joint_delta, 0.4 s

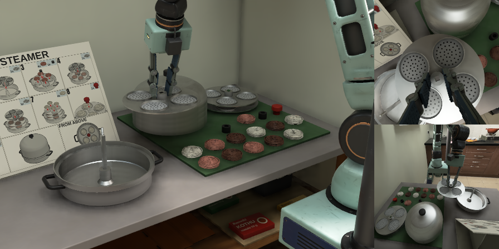R joints -19 13 4 99 -14 53 43, 535 154 204, 31 -7 -95, -22 -98 0, 27. Torso joints 212. Base. Camera -507 824 636, 75 -54 -40, -58 -81 0

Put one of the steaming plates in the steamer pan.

R452503515501479515576492 B500500500
